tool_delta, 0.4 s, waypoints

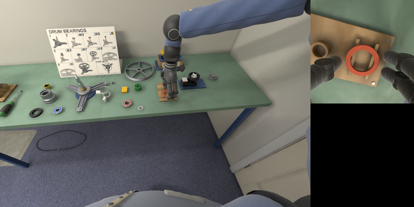R 74 567 563, 0 100 0, 30 0 -95, 66, tips 0 -45 176, 15 43 178, -15 43 178. Base. Camera 606, 0 77 64, 100 0 0

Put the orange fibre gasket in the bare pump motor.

R500500508500500500501t500500500i500500500m500500500 B500500500
